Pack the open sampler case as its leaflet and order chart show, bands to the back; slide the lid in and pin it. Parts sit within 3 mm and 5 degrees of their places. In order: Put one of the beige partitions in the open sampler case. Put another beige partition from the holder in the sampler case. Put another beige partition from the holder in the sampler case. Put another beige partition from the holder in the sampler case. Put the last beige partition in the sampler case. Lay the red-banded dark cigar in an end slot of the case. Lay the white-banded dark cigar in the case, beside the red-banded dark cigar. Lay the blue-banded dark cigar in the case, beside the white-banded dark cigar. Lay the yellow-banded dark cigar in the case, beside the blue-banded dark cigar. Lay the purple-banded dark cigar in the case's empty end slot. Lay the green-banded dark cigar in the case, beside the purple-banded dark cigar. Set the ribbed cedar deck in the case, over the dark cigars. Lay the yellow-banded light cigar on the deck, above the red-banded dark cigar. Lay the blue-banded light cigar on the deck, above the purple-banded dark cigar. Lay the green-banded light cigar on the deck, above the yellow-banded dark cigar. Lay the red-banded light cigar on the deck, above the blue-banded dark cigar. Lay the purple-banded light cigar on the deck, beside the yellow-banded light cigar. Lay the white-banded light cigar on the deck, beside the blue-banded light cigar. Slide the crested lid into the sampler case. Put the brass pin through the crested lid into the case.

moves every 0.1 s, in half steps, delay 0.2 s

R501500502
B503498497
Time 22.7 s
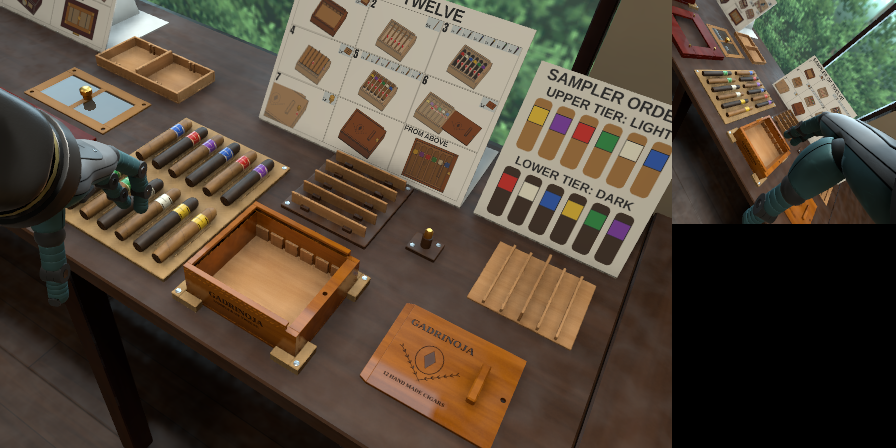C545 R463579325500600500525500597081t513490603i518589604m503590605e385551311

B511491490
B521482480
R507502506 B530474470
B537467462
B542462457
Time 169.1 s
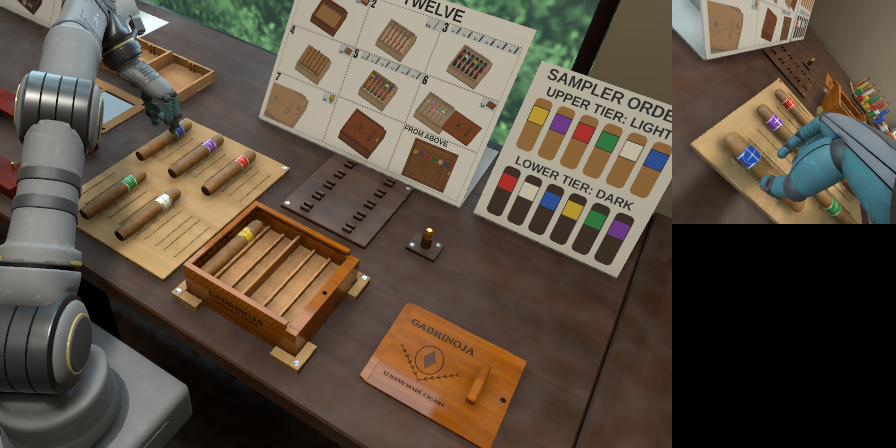C545 R438651458501600499585498447015t513520605i513559605m505536562e429601393

R502522499t500506500i500496500
R502510499500500500500i500496500
R502502499500498500500t500505500i500496500
R502500499t500501500i500499500
Rt500504499i501496499m500500499
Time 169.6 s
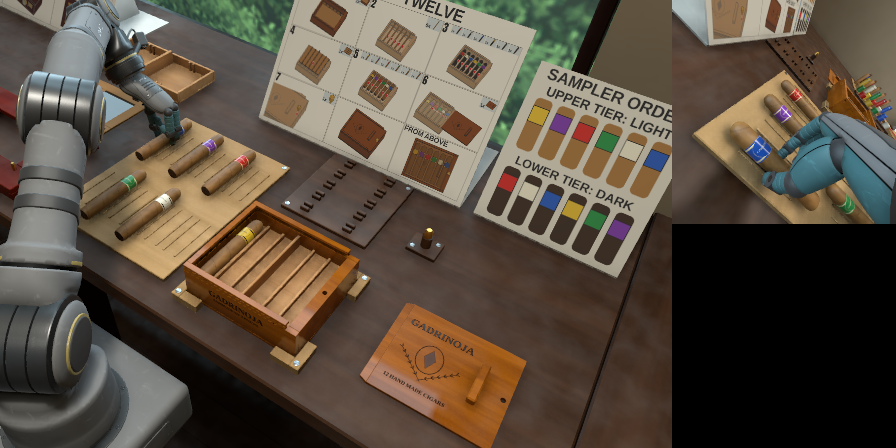C545 R438656458501600499585498447009t513525605i513556605m505536562e429601394

Rt500509497i501492498m500500498
Rt500511496i501490497m500500497
Rm500500497
R506488493t501510497i502489497m500500497
R516466482499500498500m500500497
R533454458496500493500
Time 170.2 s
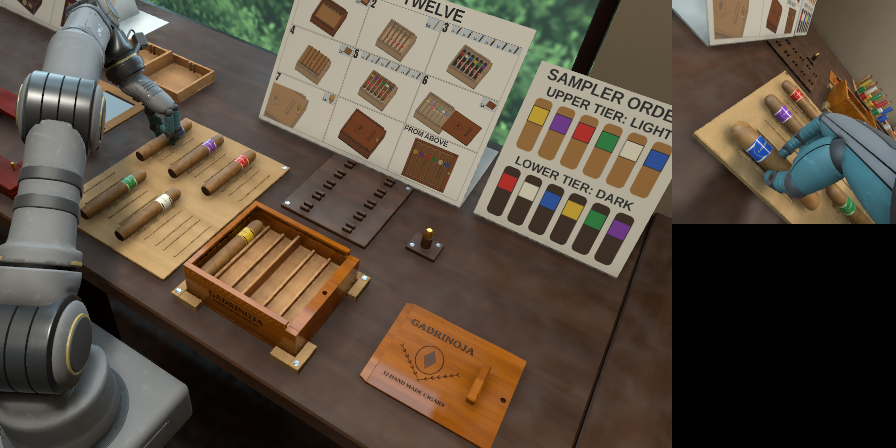C545 R438656458501600499585498447007t513526604i513555605m505536560e429601393

R554454429493500489500m500500497
R572460404491500487500
R582466393490502485500
R585470388488502484500m500500498
R585472388488502484500
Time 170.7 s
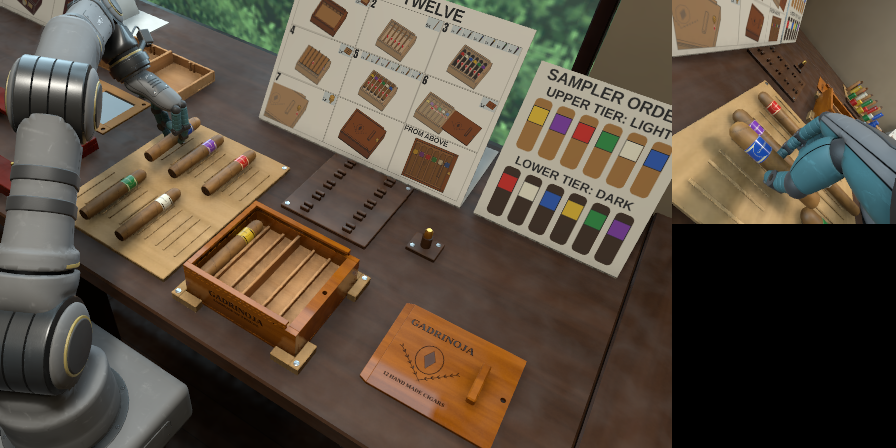C545 R446649448506600496585493448007t513526604i514554605m506537555e432590385

R586472386488500484500
R588474386488500484500m500501499
R588476386489500482500
R587478388489502482500
R585478388489502482500
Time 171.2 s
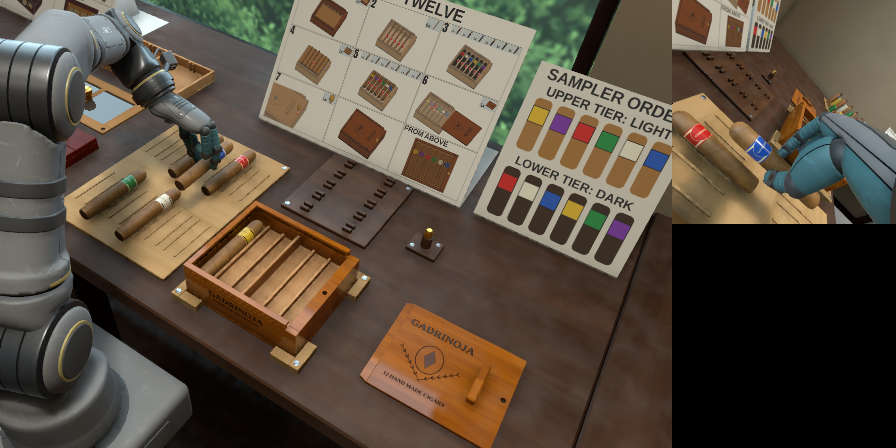C545 R463643425518598489583479449007t513526604i514554605m506537553e435576368

R585480388488502484500
R586482386488500484500
R586486386488500484500
R586490386489500482500
R587494388489500482500
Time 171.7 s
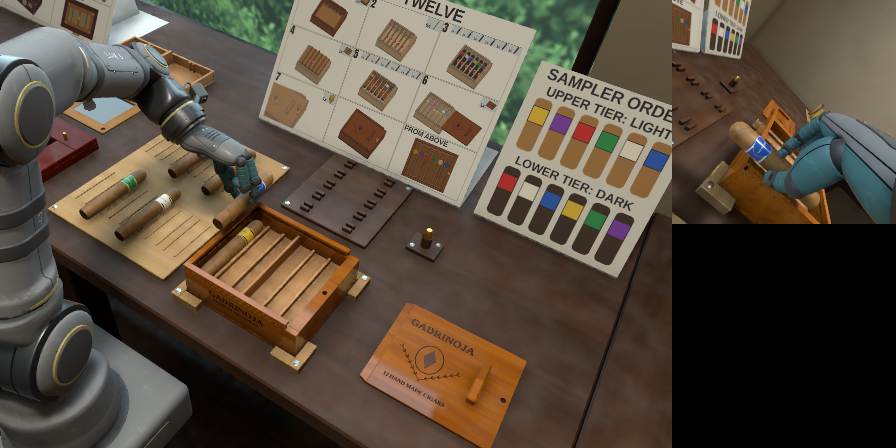C545 R481639402529594482580466450007t513526604i514554605m506537553e434570351

R581504397488500484500t503510497i501490497
R570518410489500486500
R550522436493500489500
R528516462
Rt500510497
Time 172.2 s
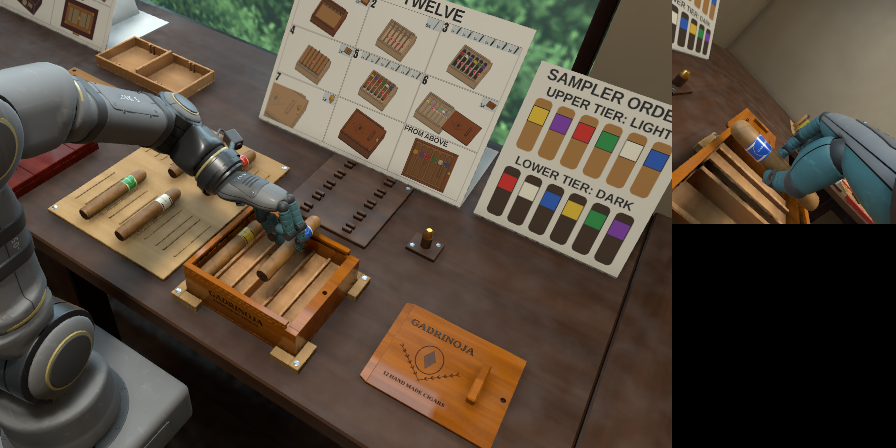C545 R498638379540588475575453453007t514526604i513554605m506537553e432569340

R504502495
hold
hold
R502514501492498498500
R502528499488496497500
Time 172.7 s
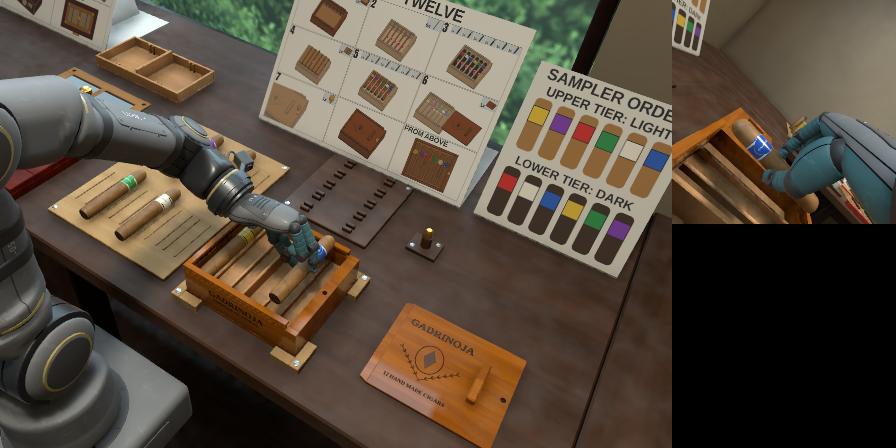C545 R502640375542587474574450454007t514526604i513554605m506537553e432569339

R502536499488496497500
R503532497492496498500
R503526497
R505522497t500508498i501492498
R504516499498498499500t500503499i500497499
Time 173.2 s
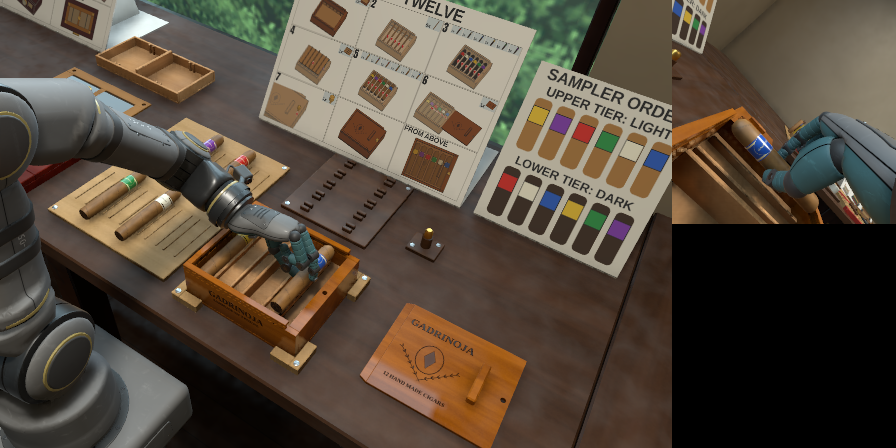C545 R502645374544584470574446458007t514526604i513554605m506537553e434569343

Rt500499500i500501500
Rt500499500i500501500
Rt500498500i500502500
Rt500498500i500502500
Rt500498500i500502500
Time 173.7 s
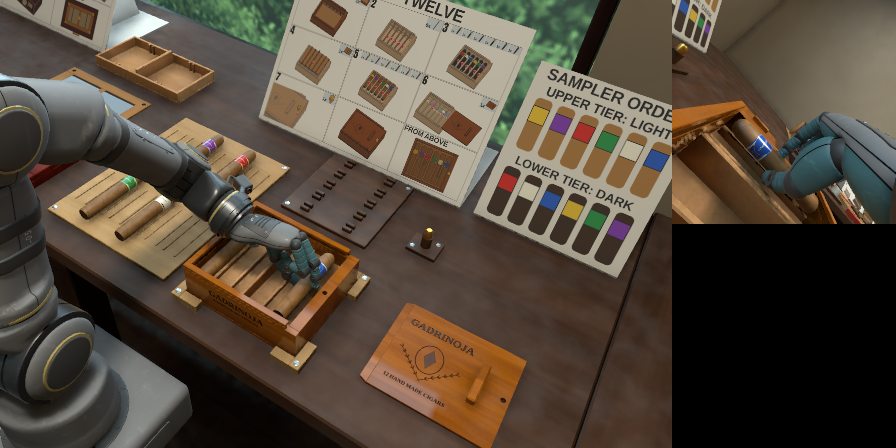C545 R503648374545584469574445460010t514525604i513556605m506537553e435569345

Rt500497500m500500502
Rt499497500m500500505
Rm500499506
hold
Rm500499503
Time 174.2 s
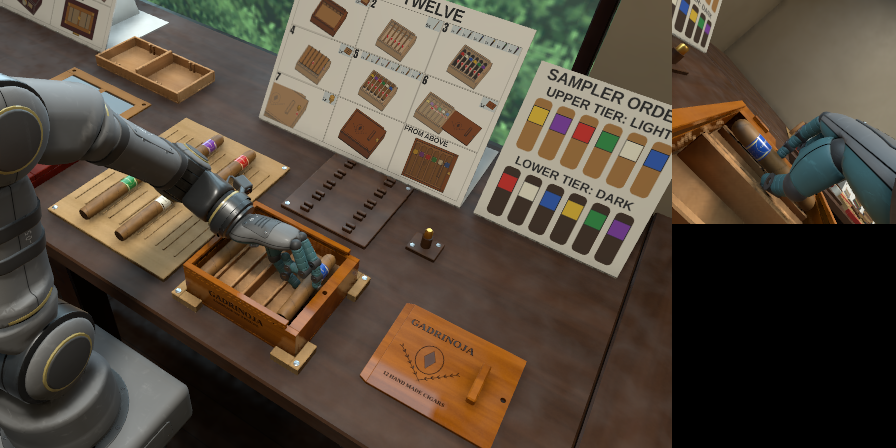C545 R503648374545584469574446460014t514521604i513558605m506537555e435569345

hold
Rm500500501
hold
R500492500
R500478500
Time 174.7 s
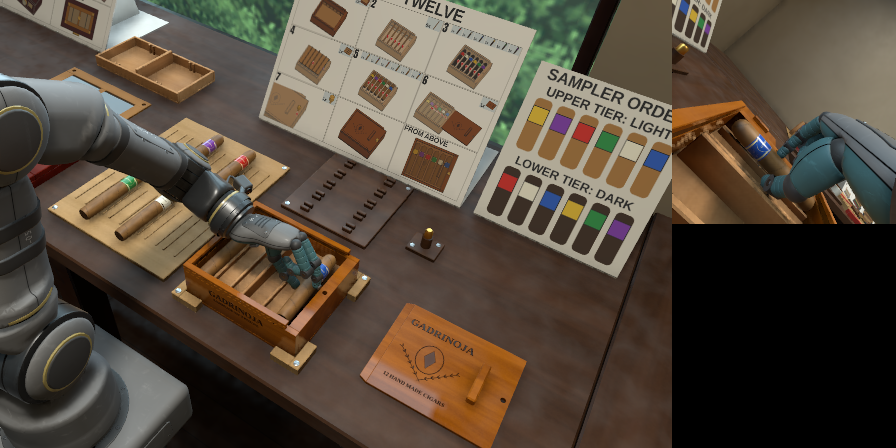C545 R503648374545584469574446460014t513521604i513559605m506536560e435569345

R502474501m500500501
hold
Rm500500502
hold
hold
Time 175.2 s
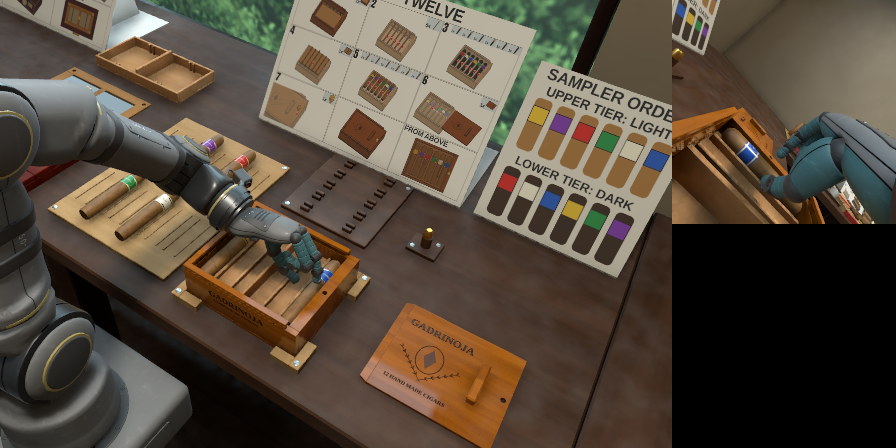C545 R503645374545584469574446460015t513520604i513559605m506536561e434569343

R483480509501500504500
R462464524504500507500
R433462543509502513500
R412472557512502516500
R397484567513502519500
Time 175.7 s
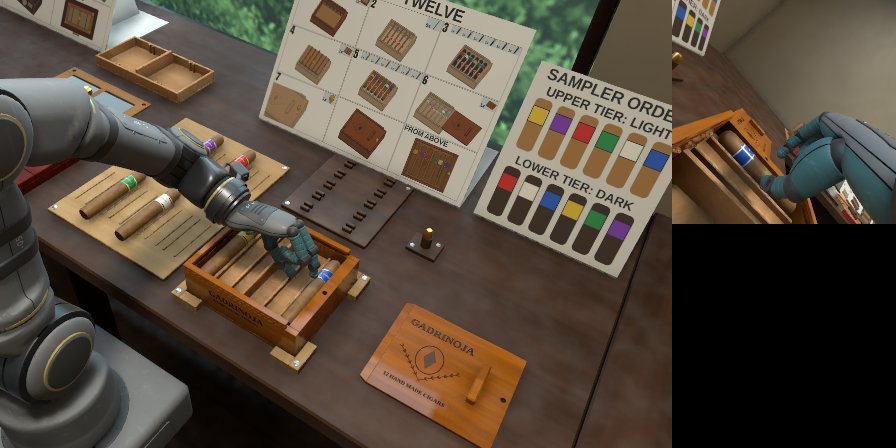C545 R500642375544585470575447460015t513520604i513559605m506536562e433569341

R389492572513502519500
R385498572513502520500
R385500572515502521500
R385504572515502521500
R387506573515502521500
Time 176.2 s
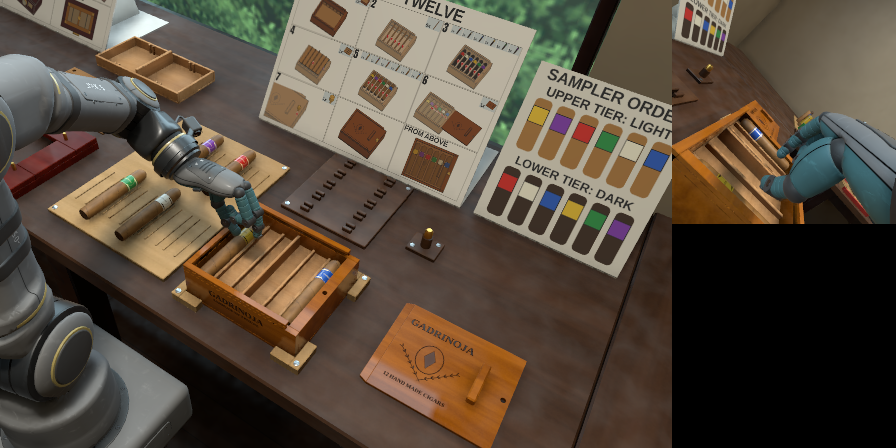C545 R480639388533591477580460455015t513520604i513559605m506536562e431569341

R387508573513502520500
R387510571513502520500
R387514571515502521500
R387518571515502521500
R389524572515502521500
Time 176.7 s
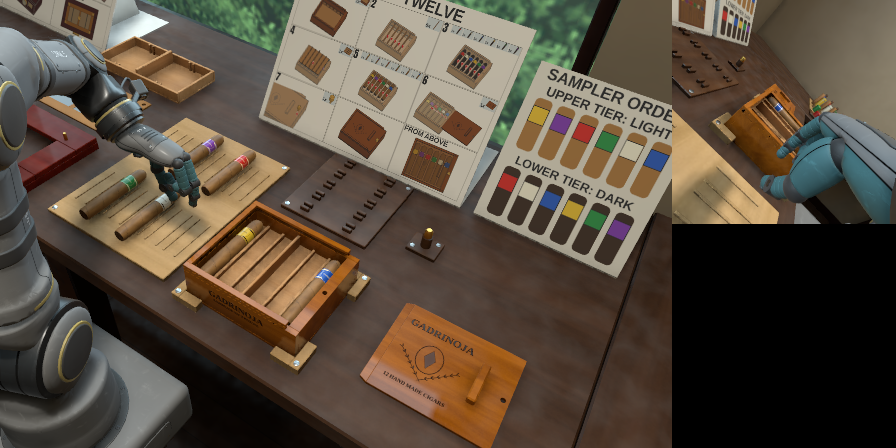C545 R455640404520597486583475451015t513520604i513559605m506536562e431570349

R392530570513502520500
R407538560513502520500
R428544547511502518500
R456534529
R479520515
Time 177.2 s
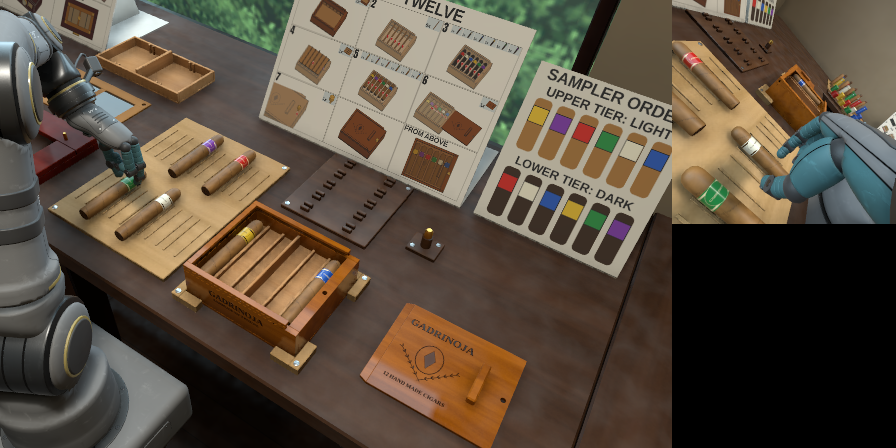C545 R432645418507600495585492448015t513520604i513559605m506536562e429573362

hold
hold
hold
hold
R503516497500502500500
R502532494
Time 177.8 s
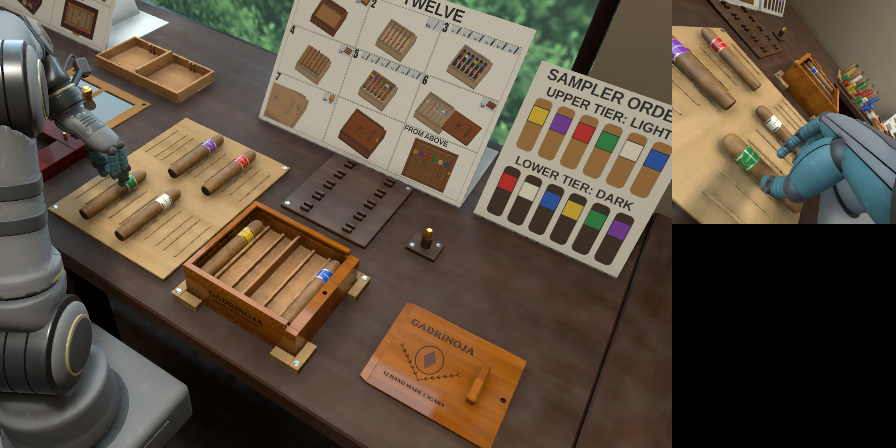C545 R426649422502600499585498447015t513520604i513559605m506536562e429575366

R501540496
R501536498t500502500i500498500
R502522499t500504500i500495500
R502512499502498501500
Rt499504500i500495500
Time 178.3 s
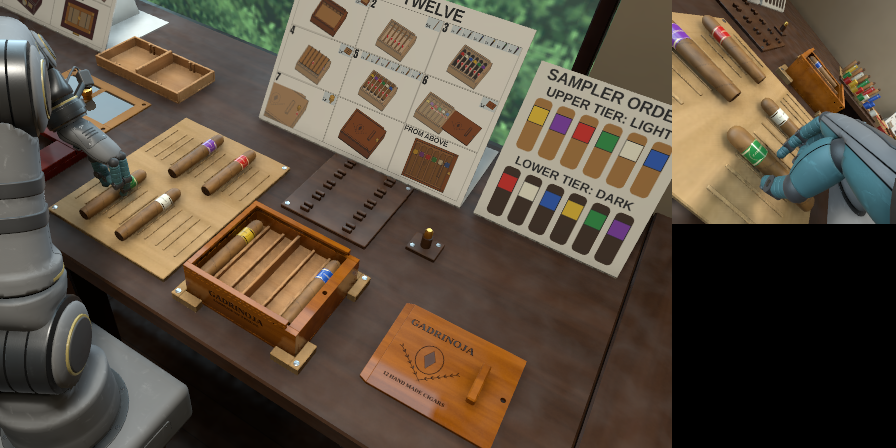C545 R426655421502600498585498447014t513520604i513558605m506536562e428576367

Rt499504500i500495500
Rt500502499i500497499
Rt501506498i501493497m500500498
Rt501510497i502490496m500500497
hold
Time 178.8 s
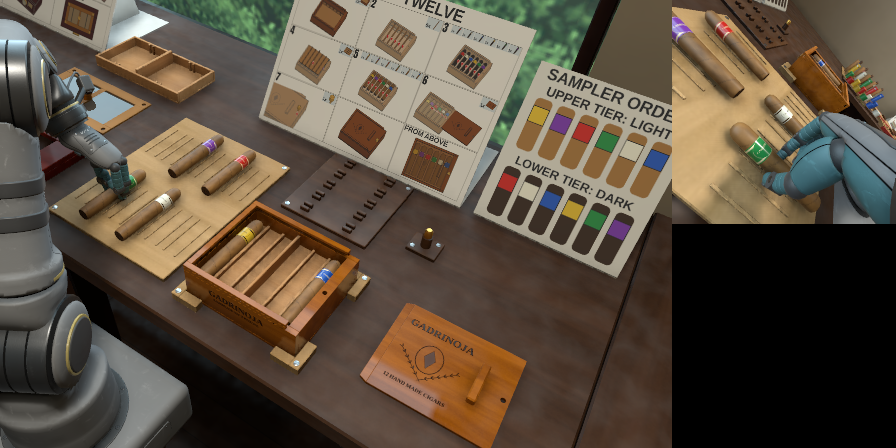C545 R426656421502600499585498447009t513524605i513554606m506536562e428576367

R507486496i501491498m500500497
R517462491499500502500m500500497
R543444475501500502500
R574444455501500504500m500500497
R599452440503500505500
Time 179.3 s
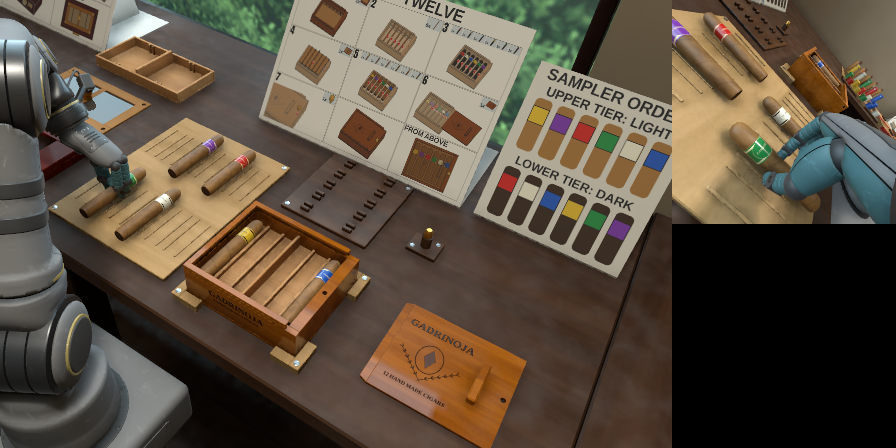C545 R427654421501600499585498447008t513524604i513553605m506536558e429575366

R612462431503500505500
R618468426503500505500m500500498
R620472425503502505500
R622474426503502505500
R622478426503502505500m500501499
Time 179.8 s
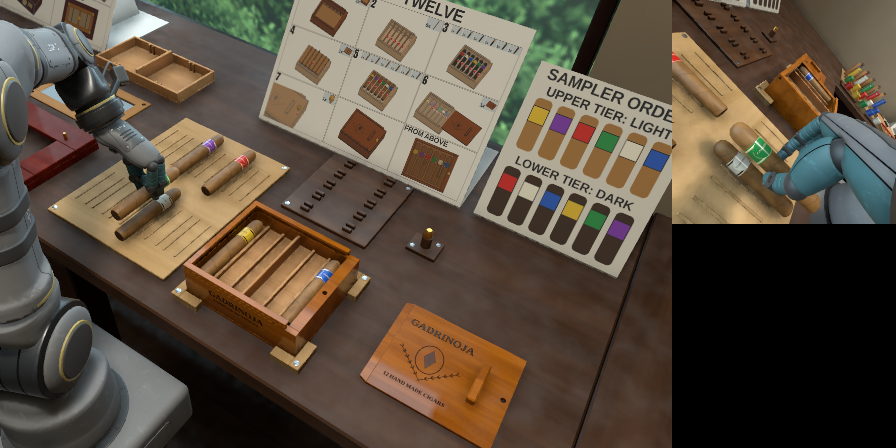C545 R446645409498600501585503448008t513524604i513553605m506536555e431569347

R620480425503500505500
R620482425503500505500
R622484426
R622488426503500503500
R615496430503500503500
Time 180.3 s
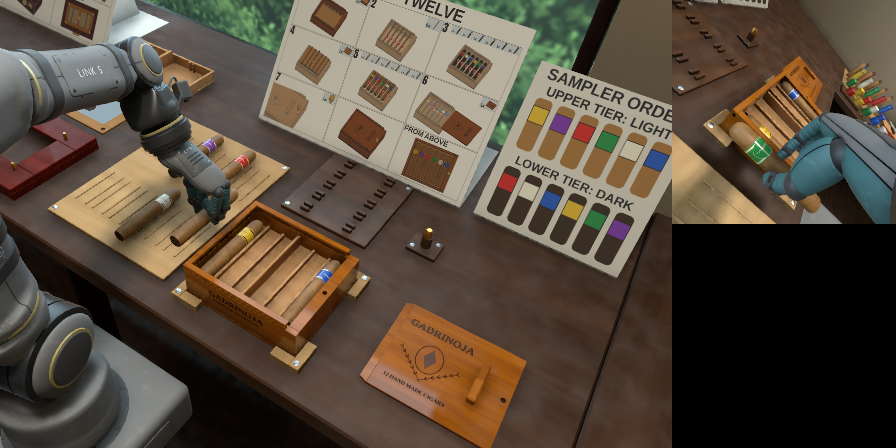C545 R470640394493600504584508447008t513524604i513553605m506537553e429569332

R600506438
R574512453501502502500
R545510474
R522504490500500500500
hold
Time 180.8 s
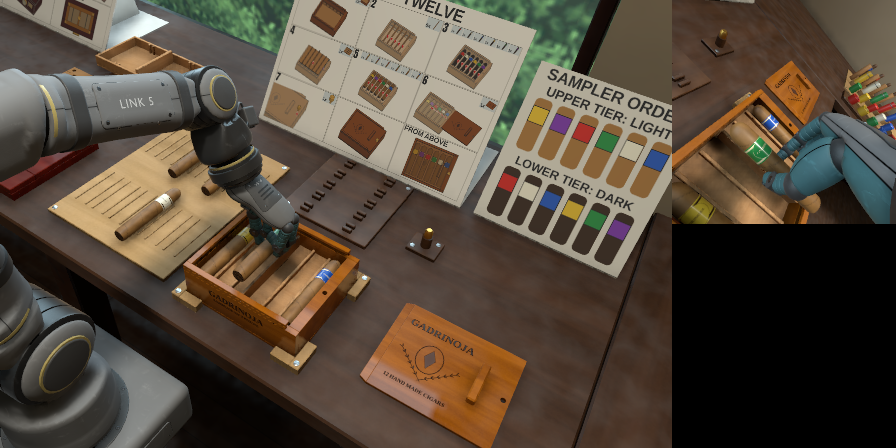C545 R492640381490599506584512447008t513524604i513553605m506537553e428569329

hold
R500500500
R500502500
R499512502
R499524502
R499530502501498502500
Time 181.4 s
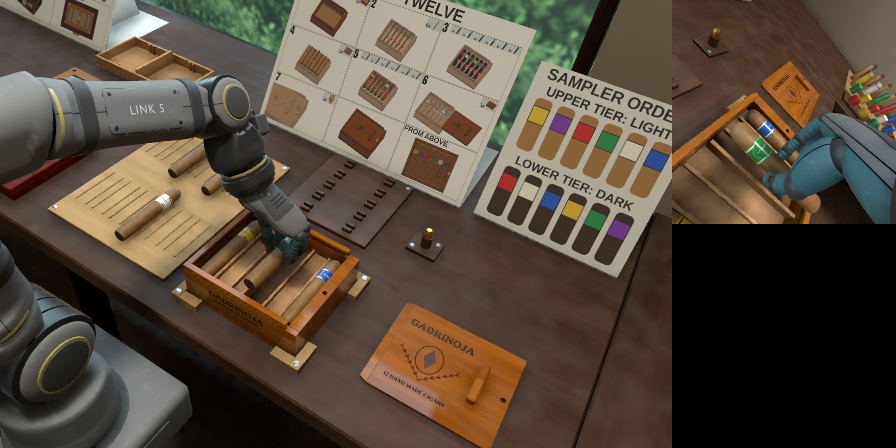C545 R494641379490599506584512447008t513524604i513553605m506537553e428569329

R500528500t500507498i501493498
R502520501t500503499i500498499
R502510501500498500500t500499500i500501500
Rt500499500i500501500
Rt500498500i500502500
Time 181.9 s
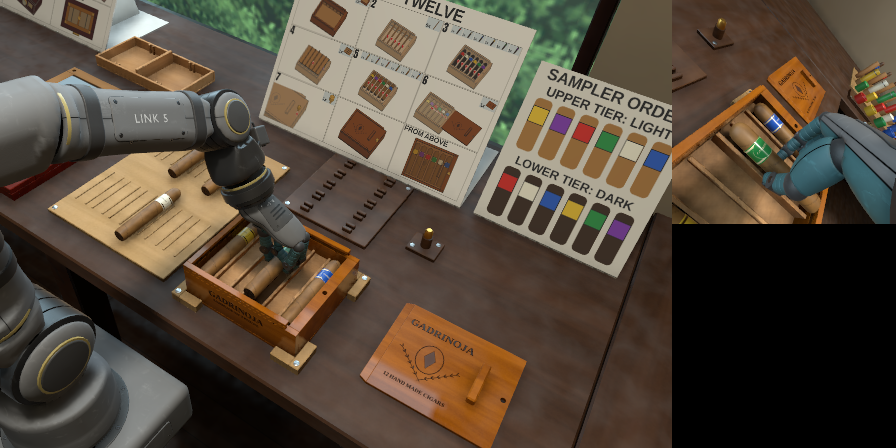C545 R494645379489599507584513448009t513524604i513553605m506537553e429569330

Rt500497500i500502500
Ri500502500
Rt500499500i500503500m500500501
Rm500499505
R501488504m500499506
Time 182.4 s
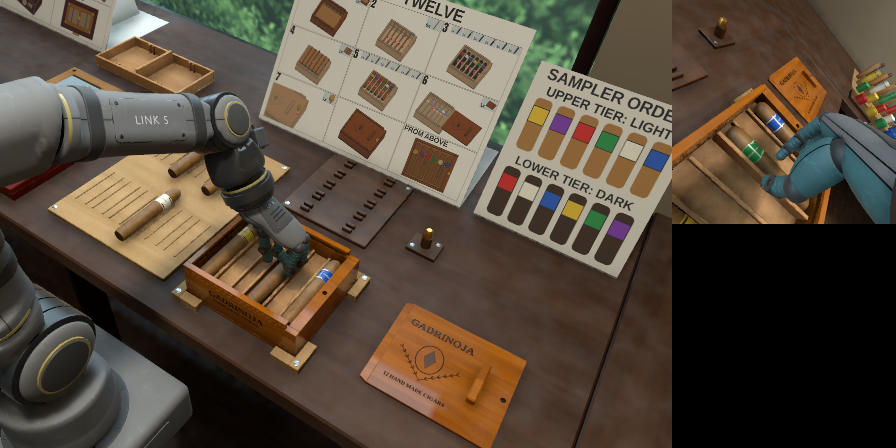C545 R494646379490599507585512448014t513521604i513556605m506537553e429569330

R499468512t500499500m500499506
R489458538499500498500m499500505
R472466573497500495500m499500502
R459480605495500494500t500502500i500497500m500501502
R450492621495502494500t501507499i501493499m500501500
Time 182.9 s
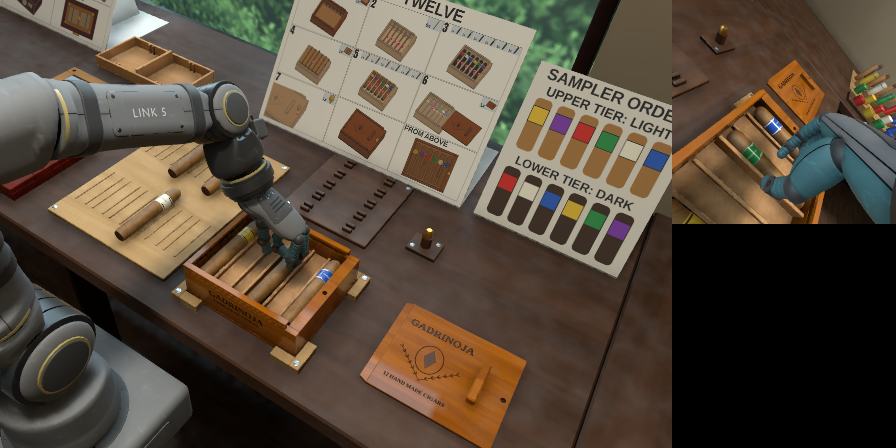C545 R493642381490599507585512448015t513520604i513559605m506536560e429569330

R447500628495502494500t500501500i500498500m500501501
R445504630496500493500i500502500m500500501
R445508630496500493500t499497501
R445512630498500493500
R446518628498500493500
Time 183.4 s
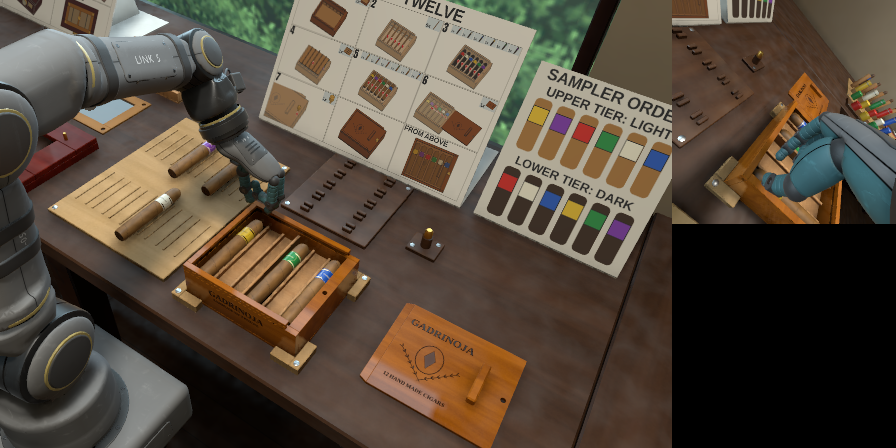C545 R484640405495600503585506447011t513522604i513556605m505537562e435569345

R446524626498500493500
R452534613497500495500
R460544593497500495500
R472544565
R485530535499500498500
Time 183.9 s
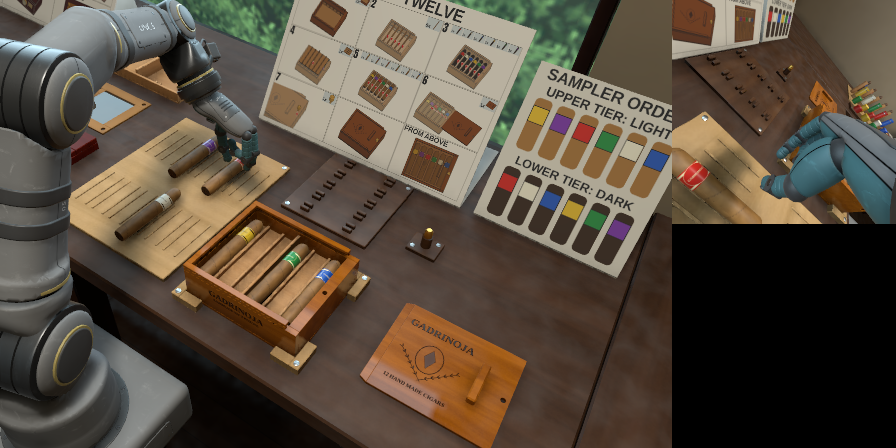C545 R473644431500600500585500447014t512521605i513558605m505537562e438576367

R496512513501500498500
hold
R502500501
hold
R502502499
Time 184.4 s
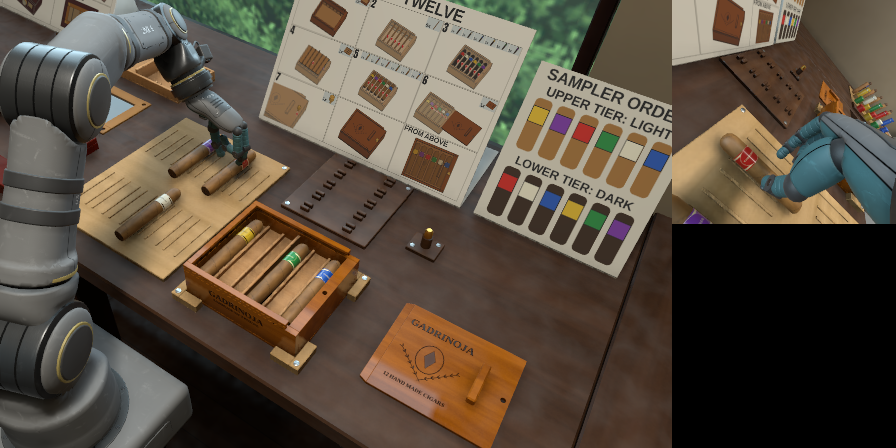C545 R469649439502600499585498447014t512521605i513558605m505537562e438582376

R501516498
R501532498
R501538498
R501536498t500504500i500498500
R502522499t500507500i500496500
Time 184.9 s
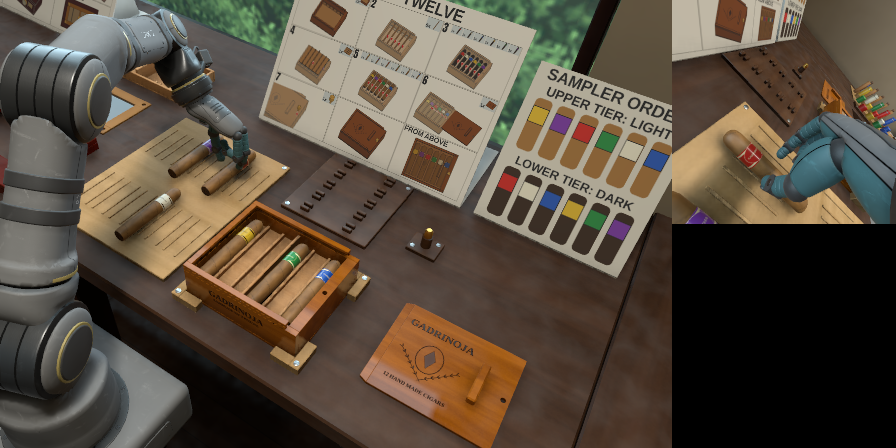C545 R469652439502600499585498447014t512521605i513558605m505537562e438582376

Ri500496500
Rt500505500i500496500
Rt500503499i500497499
Rt501507498i501494498m500500498
Rt501511496i501490497m500500497
hold
Rt501511497i501490497m500500497
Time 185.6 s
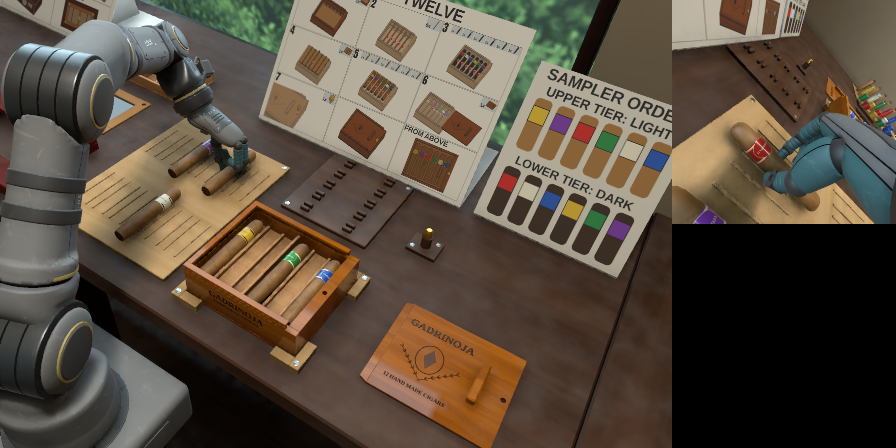C545 R469656439502600499585498447008t512525605i513555605m505537562e438583377

R501486496
R503462488m500500497
R512444466
R524438434499500498500
R534442408497500495500m500500498
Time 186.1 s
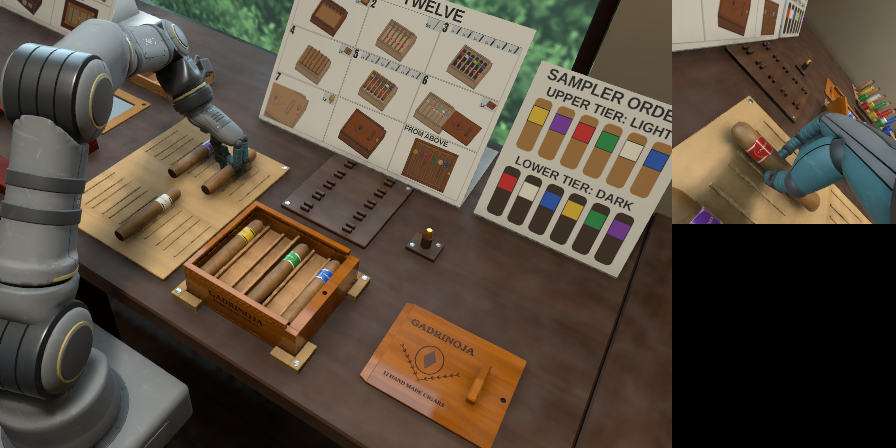C545 R469654438502600499585498447007t512526604i513555605m506537558e438582376

R538448392
R542456385497500497500
R543462381495500496500m500500498
R541466381495502496500
R542472379495502494500
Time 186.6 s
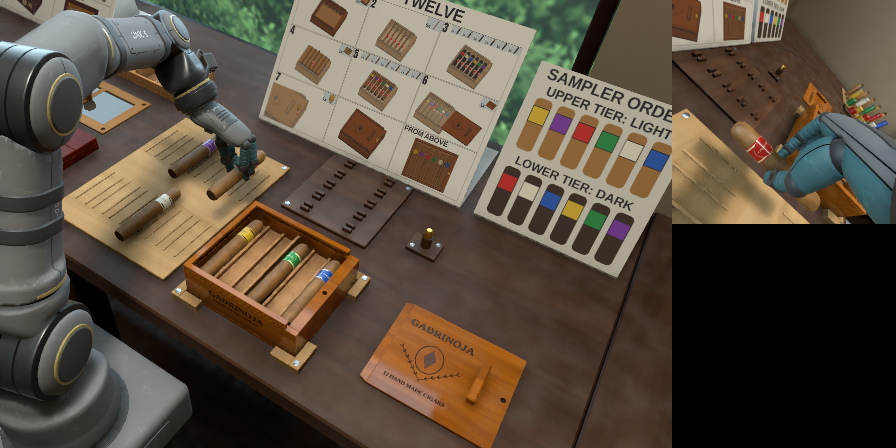C545 R475643421504600498585496447007t512526604i513555605m506537555e437573360

R542478379m500501499
R542486379497500495500
R539500389495500496500
R534518408495500496500
R523524436
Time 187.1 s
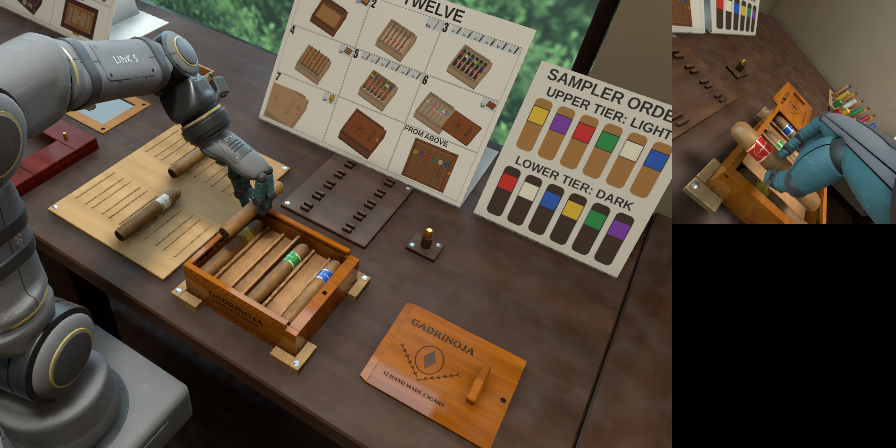C545 R484637396507600496584492447007t512526604i513555605m506538553e432569339

R513518464
hold
R503502497
hold
hold
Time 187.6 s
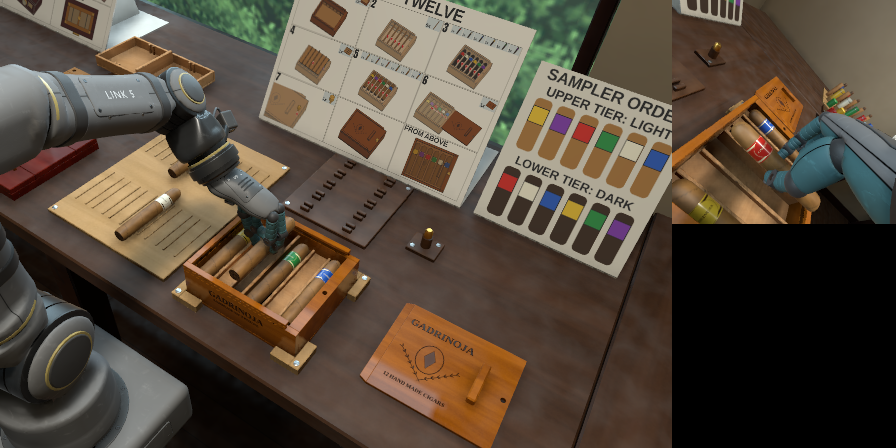C545 R489640383509599494584489447007t512526604i513555605m506538553e429569331

R499512502498500499500
R499524502
R499532502496500499500
R499528502t500508498i501492498
R499520502t500503499i500497499
R500510500500498500500t500499500i500501500
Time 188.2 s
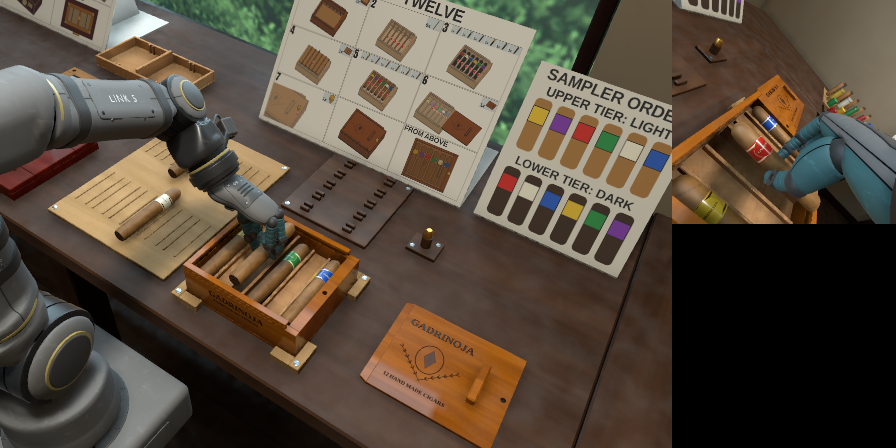C545 R489643383509599493584488447007t512526604i513555605m506538553e430569333

Rt500499500i500501500
Rt500498500i500502500
Rt500498500i500502500
Rt500497500i500503500
Ri500501500
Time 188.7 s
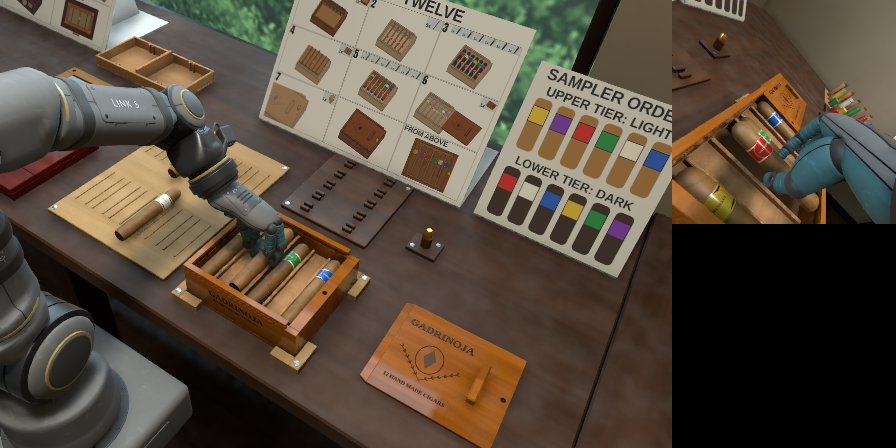C545 R488646383510599492585488448010t512524605i512557605m506538553e430569334

Rt500497500m500500501
Rm500499505
R498482506m500498506
R494460515t501499500m500499506
R479456542502500501500m500500505
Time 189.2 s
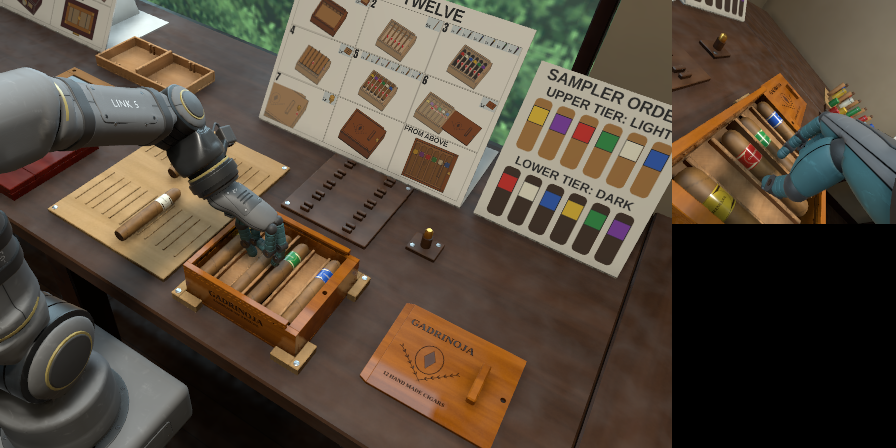C545 R488646383510599493585488448015t512521605i512559605m506537554e430569334

R462468572503500503500t501500500
R450488600
R444500613503500505500
R441508616503500505500
R441514616505500506500
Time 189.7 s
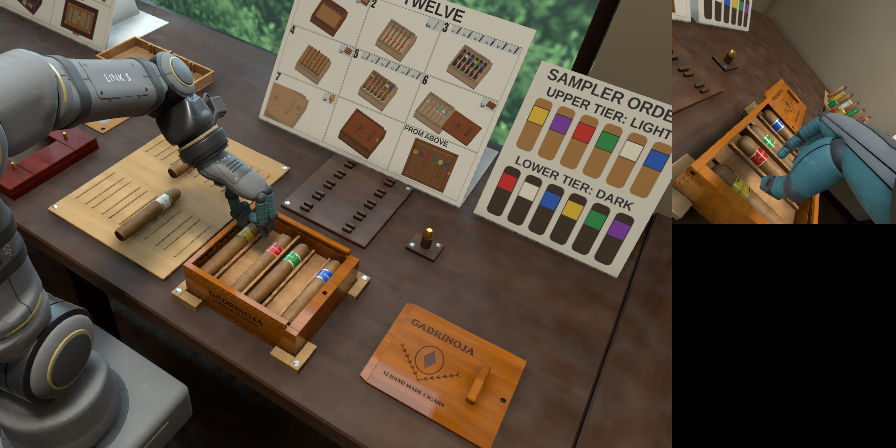C545 R483640393509599494585489448015t513520605i512559605m506536561e431569338

R441516616
R441520616505500506500m500500501
R441520616
R443522615505500506500
R441522616505500506500
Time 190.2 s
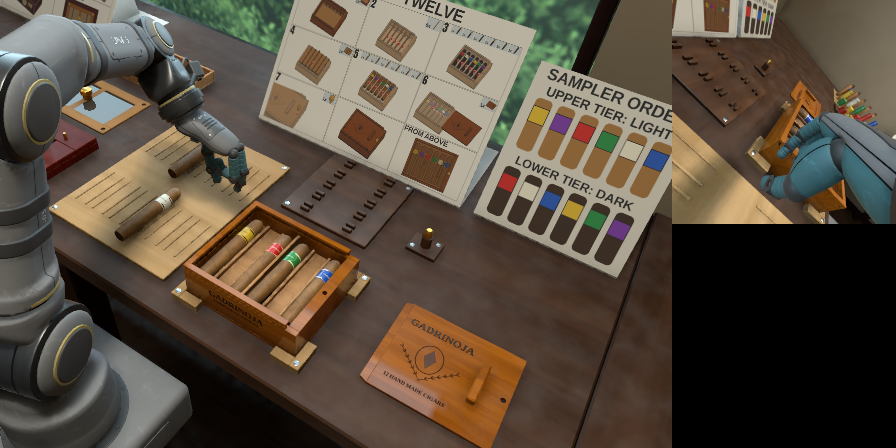C545 R470642417506600495585493448015t513520605i512559605m506536562e435572357

R441524614
R448526606505500504500
R454526591
R469520562
R484510533
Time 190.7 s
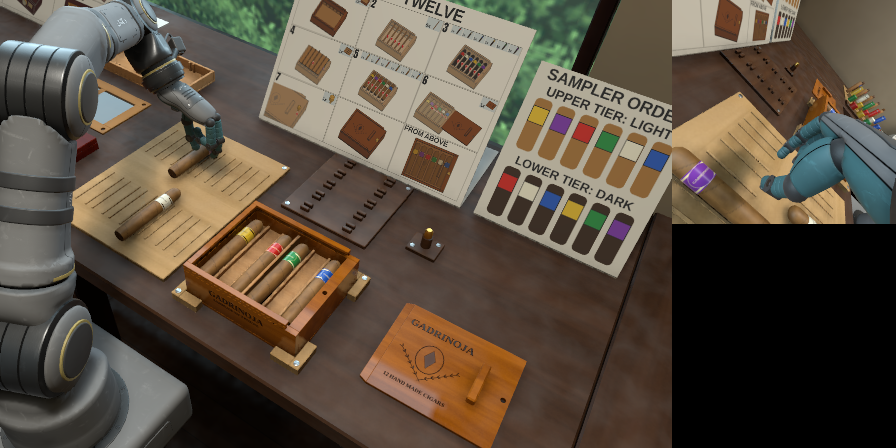C545 R458647441503600497585496447015t513520605i512559605m506536562e435583377

hold
hold
R502500501
hold
R502504499
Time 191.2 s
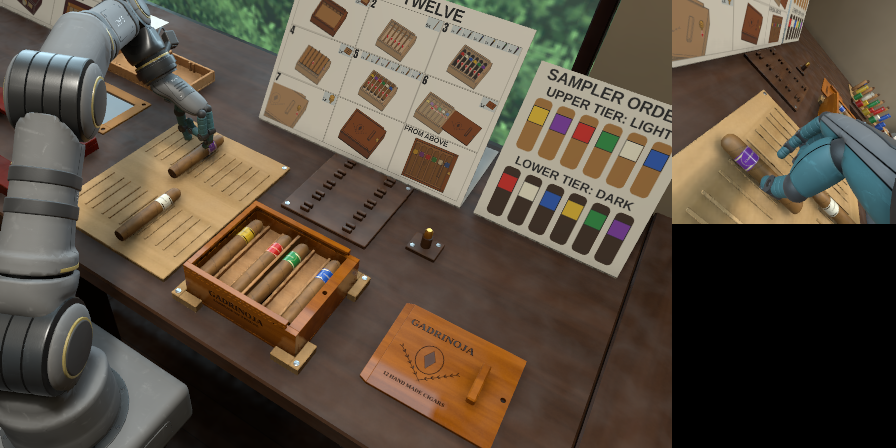C545 R454649449502600499585497447015t513520605i512559605m506536562e434588384

R501520498501502502500
R501534496
R501538496
R501532496t500504500i500497500
R502520499500498500500t500505500i500496500
Rt500505500i500496500
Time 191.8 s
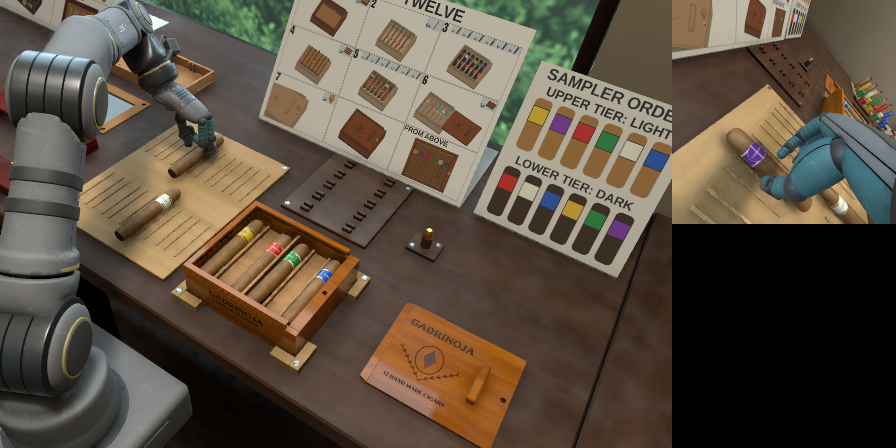C545 R454654448501600499585498447015t513520605i512559605m506536562e434589384

Rt499505500i500496500
Rt499500500i500499500
Rt500504499i501496499m499500499
Rt501508498i501492498m500500498
Rt501511497i501490497m500500497
R501498498m500500497
R505484489t501511497i502490497m500500497
R511462476m500500497
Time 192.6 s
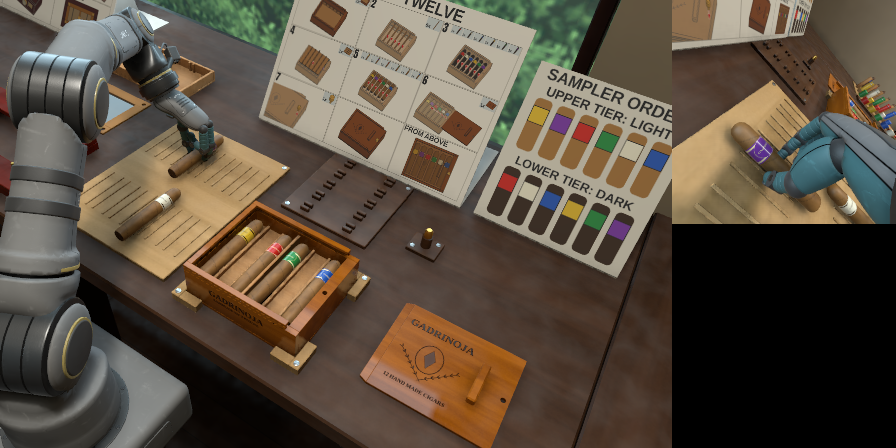C545 R454656448501600499585498447007t513525605i513554605m506536561e434589385

R526450447
R541450416m500500497
R553458391499500502500
R559462380
R560466376m500500498
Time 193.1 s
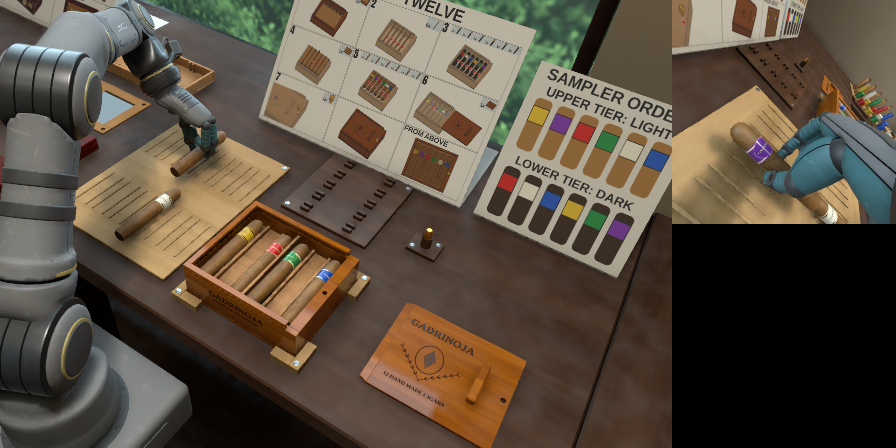C545 R457650441502600500585498447007t513525604i513554605m506536556e435583377

R560468374499502502500
R560472374
R561474372t502511497m500501499
R561476372
R561480372499500502500
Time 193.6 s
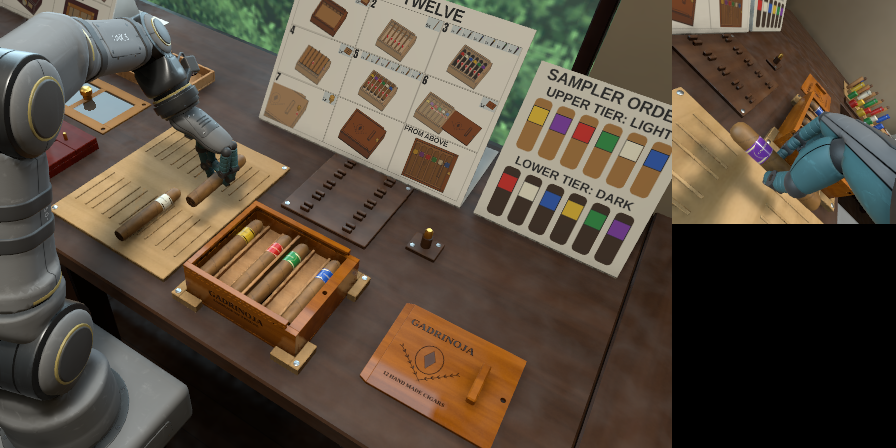C545 R469643416500600500585500447007t513526604i513554605m506537554e435571354

R555490383
R548500400
R533506431
R520506462
hold
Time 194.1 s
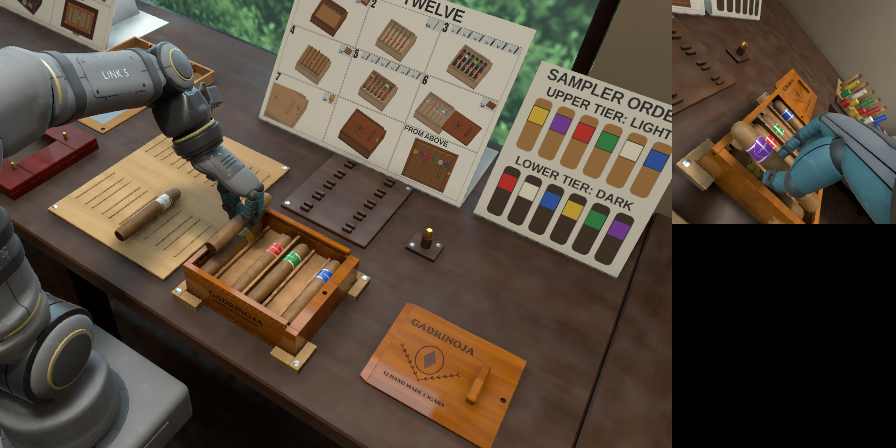C545 R481640392499600501585501447008t514526605i513554605m506537553e430569333

hold
hold
hold
R500512500498500499500
R498524499498500501500
R498530499
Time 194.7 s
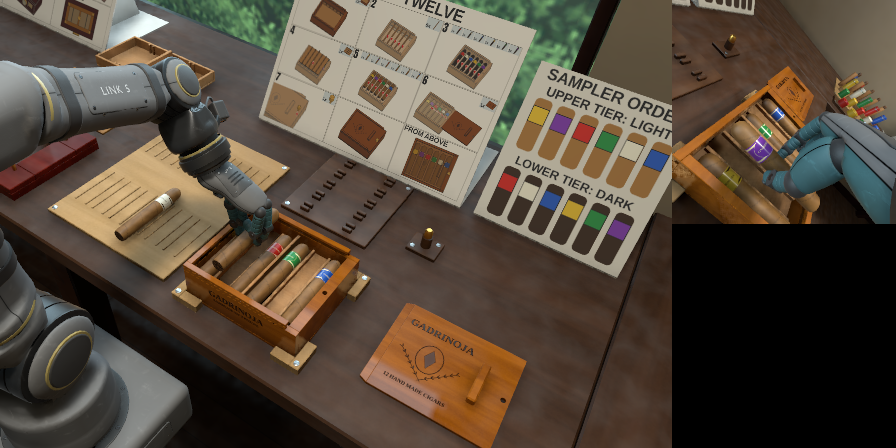C545 R483641387499600500585501447008t514526605i513554605m506537553e429569330

R500528500498498501500t501508498i501492498
R502518501t500503499i500497499
R502510501t500499500i500501500
R502504501500498500500t500499500i500501500
Rt500498500i500502500
